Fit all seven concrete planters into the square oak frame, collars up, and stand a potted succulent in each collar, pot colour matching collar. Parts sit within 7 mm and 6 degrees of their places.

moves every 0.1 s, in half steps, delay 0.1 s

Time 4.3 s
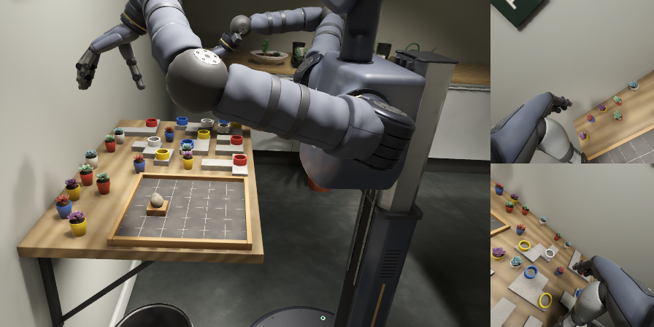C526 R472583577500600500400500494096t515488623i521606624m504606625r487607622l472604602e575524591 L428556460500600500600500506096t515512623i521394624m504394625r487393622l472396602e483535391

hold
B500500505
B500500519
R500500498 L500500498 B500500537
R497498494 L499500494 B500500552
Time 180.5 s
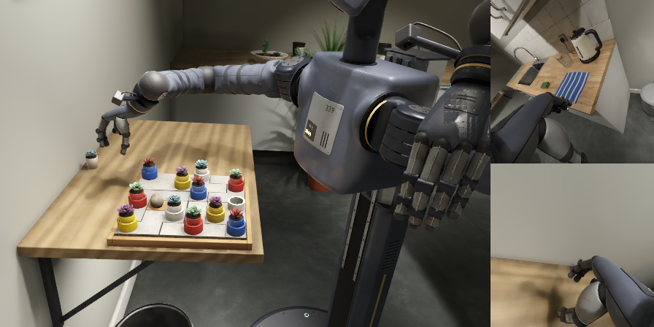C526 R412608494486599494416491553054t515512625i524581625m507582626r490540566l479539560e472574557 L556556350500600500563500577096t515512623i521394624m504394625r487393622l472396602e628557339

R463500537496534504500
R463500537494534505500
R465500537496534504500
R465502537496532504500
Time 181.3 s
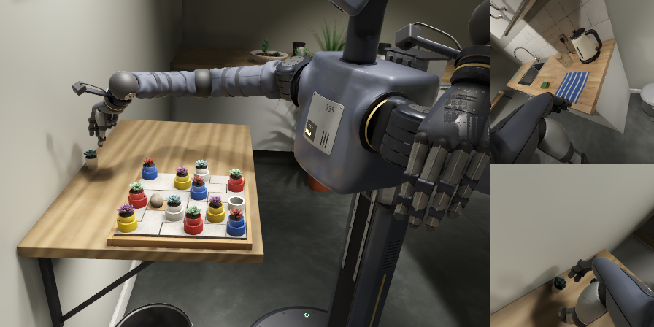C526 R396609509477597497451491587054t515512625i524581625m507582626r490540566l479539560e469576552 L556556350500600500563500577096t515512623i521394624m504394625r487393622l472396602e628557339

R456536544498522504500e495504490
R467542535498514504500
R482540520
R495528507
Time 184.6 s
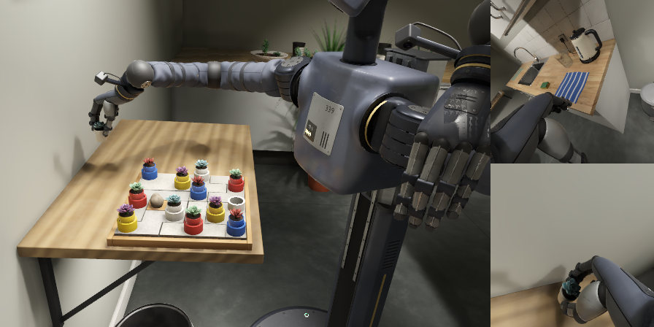C526 R401603510478597486419490558030t515522625i524567625m507567625r490542558l478541553e480571568 L556556350500600500563500577096t515512623i521394624m504394625r487393622l472396602e628557339

R533494485500462498500
R531496483500462500500
R531498483500462500500
R533500483500464500500
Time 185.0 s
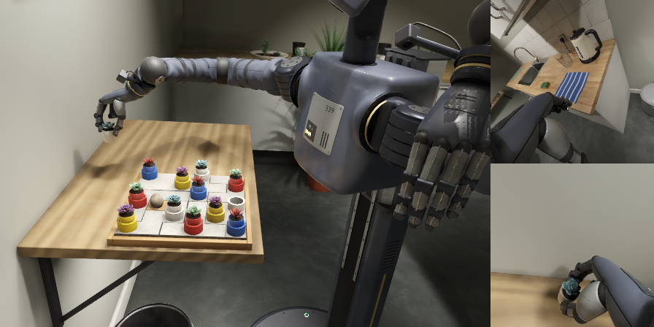C526 R408602507484597480406491532030t515523625i524567625m507567625r490542558l478541553e487568574 L556556350500600500563500577096t515512623i521394624m504394625r487393622l472396602e628557339

R531500483498464500500
R531500483498462500500
R531500483500462500500
R531498483500462500500
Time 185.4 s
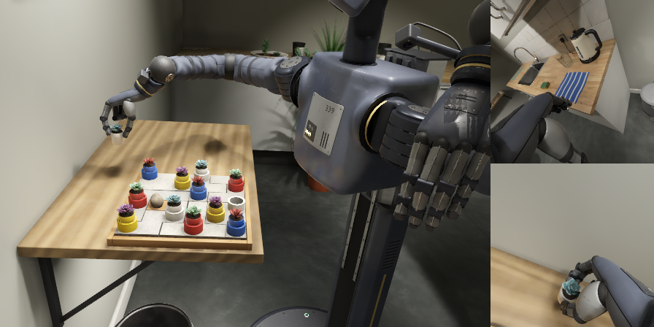C526 R414602503489597477401491508030t515522625i524567625m507567625r490542558l478541553e492566578 L556556350500600500563500577096t515512623i521394624m504394625r487393622l472396602e628557339

R531498483500462500500
R531500483500462500500
R533500483500462498500
R531500483500462498500
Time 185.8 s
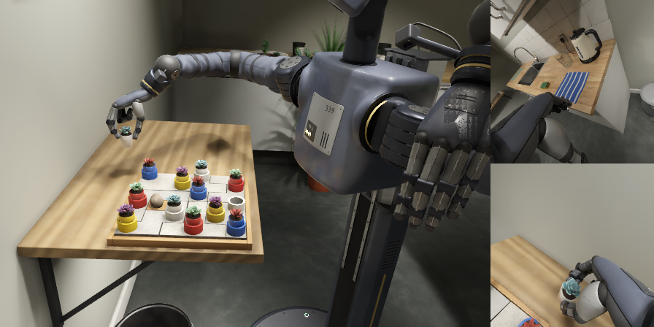C526 R422602499497597475403491475030t515522625i524567625m507567625r490542558l478541553e497563582 L556556350500600500563500577096t515512623i521394624m504394625r487393622l472396602e628557339

R530500481498462500500
R530500481498462500500
R531498483500462500500
R531498483500462500500
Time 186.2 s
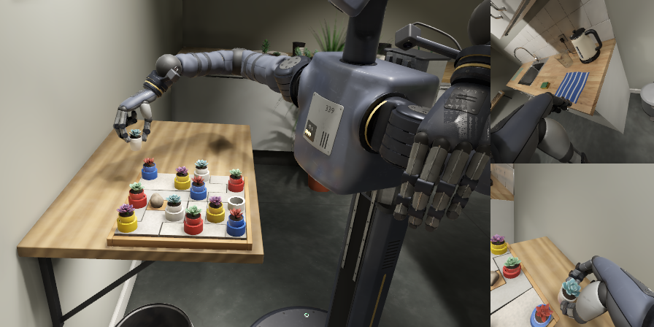C526 R430602495505597475415491449030t515522625i524567625m507567625r490542558l478541553e498562582 L556556350500600500563500577096t515512623i521394624m504394625r487393622l472396602e628557339

R530500481500462500500
R530502481500462500500
R530500481500462500500
R532500481500462500500
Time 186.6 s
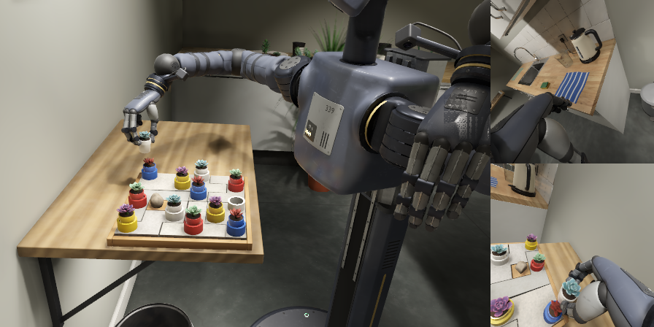C526 R436602492511597477430491429030t515522625i524567625m507567625r490542558l478541553e497563582 L556556350500600500563500577096t515512623i521394624m504394625r487393622l472396602e628557339

R532500481500462500500e485504491
R532500481500462498500e483500491
R530500481500464498500e481506488
R530500481500464500500t502509498
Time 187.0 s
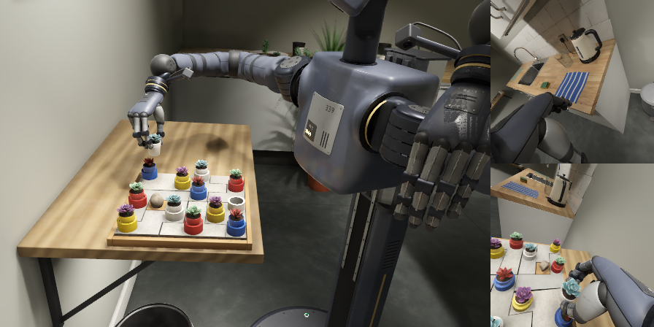C526 R444602487518597482457491410030t515522625i524567625m507567625r490542558l478541553e493564579 L556556350500600500563500577096t515512623i521394624m504394625r487393622l472396602e628557339

R530500481500462500500
R530498481500462500500
R532500481500462500500
R532500481500462500500
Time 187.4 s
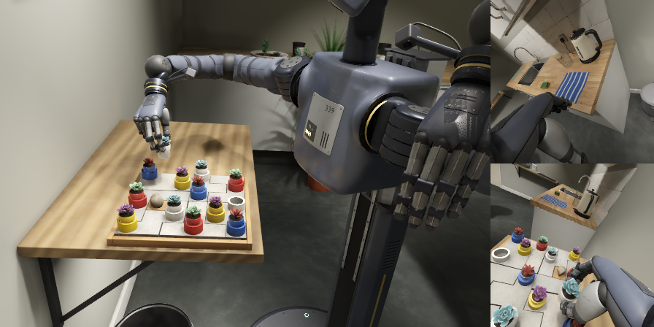C526 R451602483522597487484491402030t516523624i524567625m507567625r490542558l478541553e488567576 L556556350500600500563500577096t515512623i521394624m504394625r487393622l472396602e628557339

R532500481500462500500
R530498481500462500500
R532498481500462500500
R532500479500464500500
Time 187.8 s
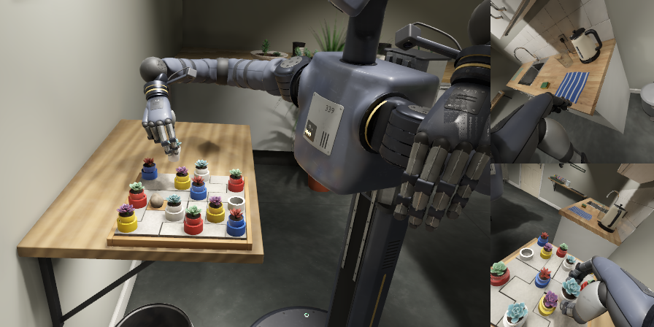C526 R458602480525597494513491401030t516523624i524567625m507567625r490542558l478541553e482571570 L556556350500600500563500577096t515512623i521394624m504394625r487393622l472396602e628557339

R532500479500464498500
R532500481502462498500
R532500481502462500500
R532500481500462500500
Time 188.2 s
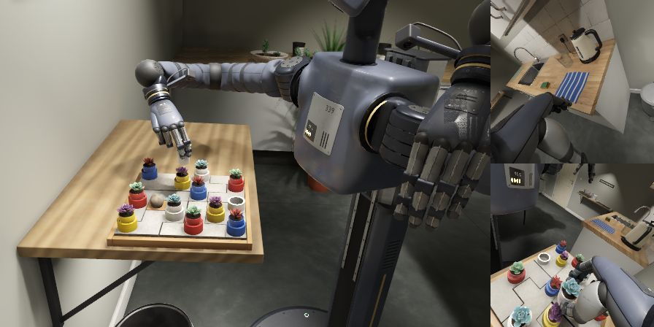C526 R466602476526597502541491409030t516523624i524567625m507567625r490542558l478541553e476574562 L556556350500600500563500577096t515512623i521394624m504394625r487393622l472396602e628557339

R532500481500462500500e473506464
R532500481500462500500e473504462
R532498479500464500500t500508499m499497500
R534500479500464498500
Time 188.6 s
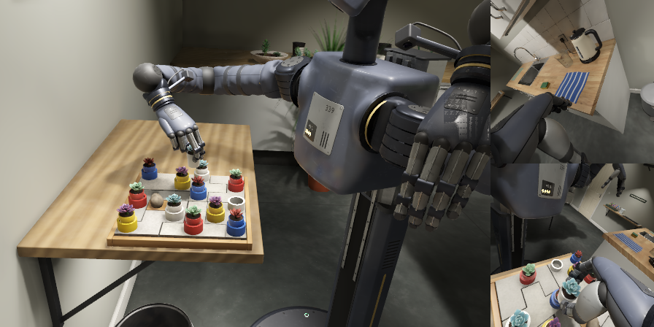C526 R473602472524597509565491425030t516523624i524567625m507567625r490542558l478541553e470576553 L556556350500600500563500577096t515512623i521394624m504394625r487393622l472396602e628557339

R534500481500462498500
R532500481500462500500
R532498481500462500500
R534500481500464500500
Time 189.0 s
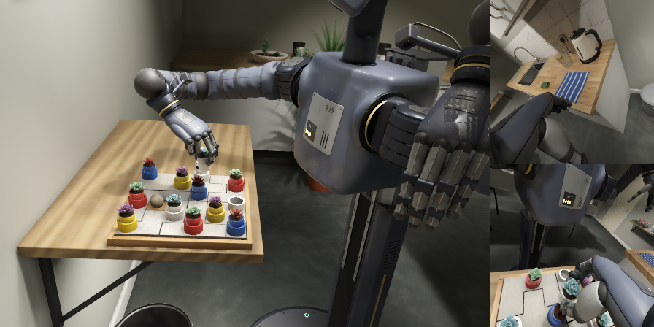C526 R479602468521597515582491443030t516523625i524567625m506567626r490542558l478541553e466577545 L556556350500600500563500577096t515512623i521394624m504394625r487393622l472396602e628557339

R534502481500464500500
R534502481500462500500
R531502483500464500500e483498449
R519502490500478500500e491498471
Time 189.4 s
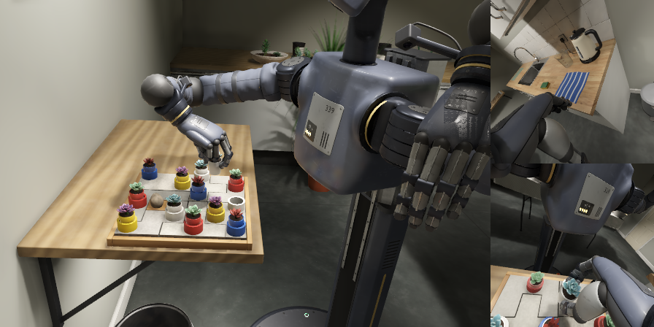C526 R487603464516597520595491469030t516523625i524567625m506567626r490542558l478541553e462580533 L556556350500600500563500577096t515512623i521394624m504394625r487393622l472396602e628557339

hold
R500500500
hold
R502500498500498500500
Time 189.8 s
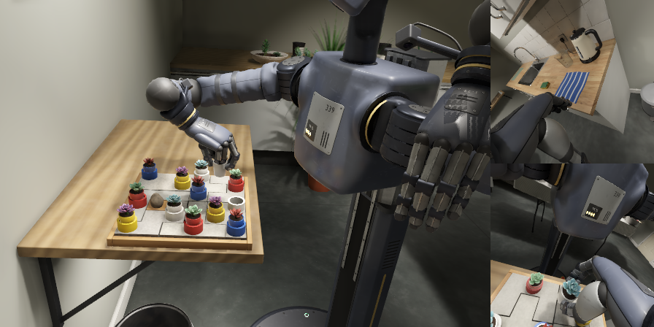C526 R489603463513597522597491479030t516523625i524567625m506567626r490542558l478541553e461579529 L556556350500600500563500577096t515512623i521394624m504394625r487393622l472396602e628556339

R517502490500484500500e492494479
R536510481500470500500e486486457
R550524471500470500500t499508498e489496445
R554536471500476500500
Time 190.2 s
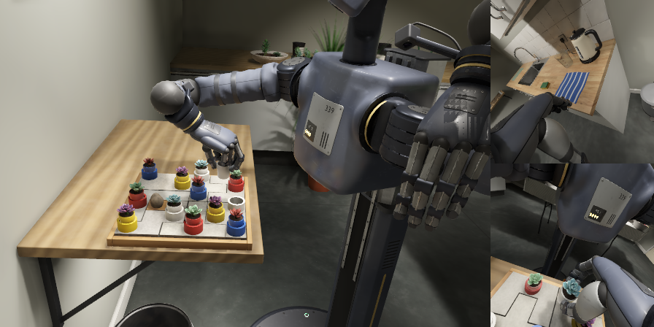C526 R494605460510597524599491493030t516523625i524567625m506567626r490542558l478541553e459578521 L556556350500600500563500577096t515512623i521394624m504394625r487393622l472396602e628557339

R538542481500486500500
R519540490
R506524497
hold
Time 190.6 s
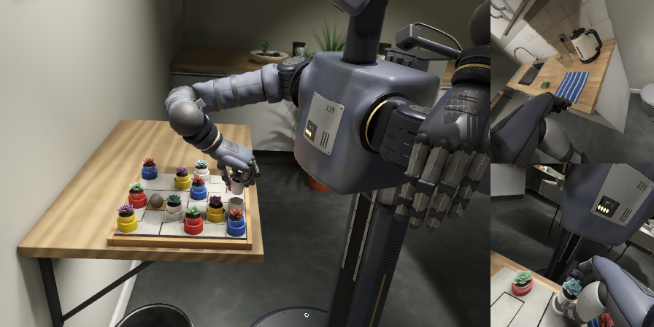C526 R501613457508597525600491502030t514523624i524567625m506567626r490542558l478541553e459583516 L556556350500600500563500577096t515512623i521394624m504394625r487393622l472396602e628557339

R500500500
hold
R500500500t502508499m500496498
R498504500496500498500
R496510500494500499500
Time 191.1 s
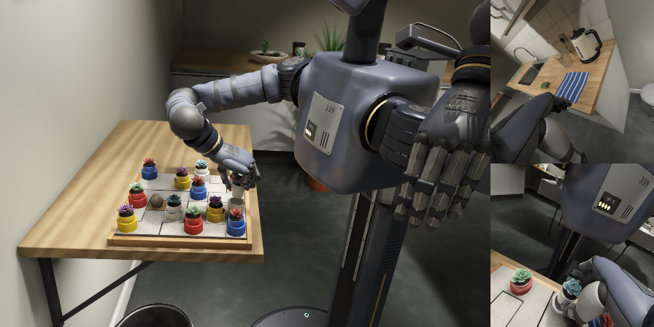C526 R501614456508597524600491502030t514523624i524567625m506567626r490542558l478541553e459583516 L556556350500600500563500577096t515512623i521394624m504394625r487393622l472396602e628557339

R498528500494500499500
R498542500
R500538500500500500500
R500522500
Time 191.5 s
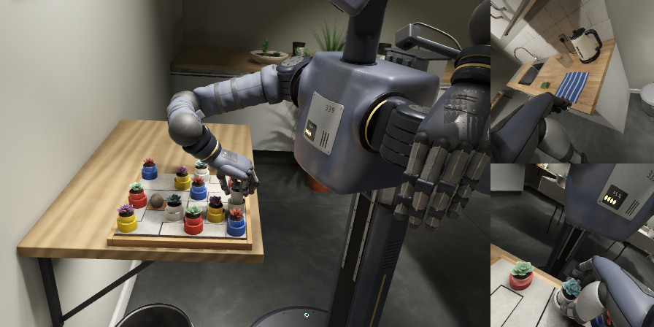C526 R501620456509597521599490502030t515523625i524567625m506567625r490542558l478541553e461587518 L556556350500600500563500577096t515512623i521394624m504394625r487393622l472396602e628557339

R500510500
R500502500
hold
hold
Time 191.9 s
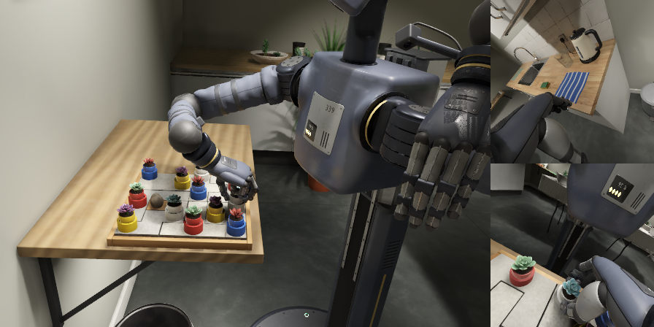C526 R501622456509597521600490502029t515523625i524567625m506567625r490542558l478541553e461588518 L556556350500600500563500577096t515512623i521394624m504394625r487393622l472396602e628557339

R500502500t500504500i500498500m500498500
Rt500499500i500499500m500499500
Rt500498500i500501500m500502500
Rt500497500i500503500m500503500
Rt500497500i500504500m500504500
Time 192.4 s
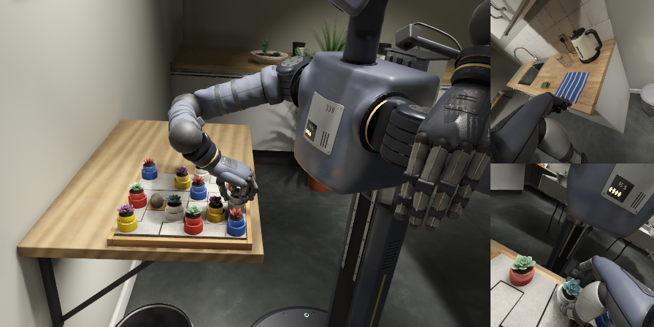C526 R501623456509597521600490502032t515521625i524568626m506568626r490542558l478541553e461588518 L556556350500600500563500577096t515512623i521394624m504394625r487393622l472396602e628557339

Rt500494500i500508500m500508500r500500502l500500502
Rt500499500i500502500m500502500r500499504l501498503
R500484500t500493500i500508500m500508500r500499505
R500460500t500493500i500509500m500509500r500499505l501498503
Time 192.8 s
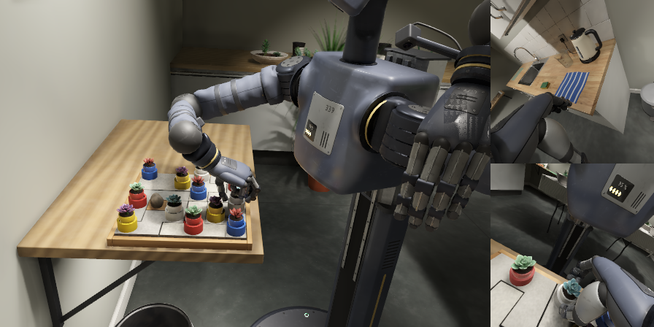C526 R501621456509597521600490502043t515517625i524575626m506575626r490541562l479539556e461587518 L556556350500600500563500577096t515512623i521394624m504394625r487393622l472396602e628557339

R502434496r500499503l500500502e487466489
R501414488r500500502l500500502e484454475
R501414464r500500501e484454453
R504426435r500500501l500500502e487458427
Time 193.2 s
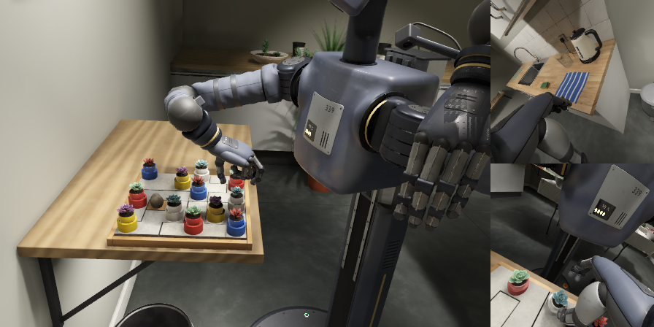C526 R501605452509597521600491502058t515510625i524583626m506583626r490540565l479539558e458578512 L556556350500600500563500577096t515512623i521394624m504394625r487393622l472396602e628557339

R506446413
R505462401e503464399
R505470397e507448403
R505472397e516450404
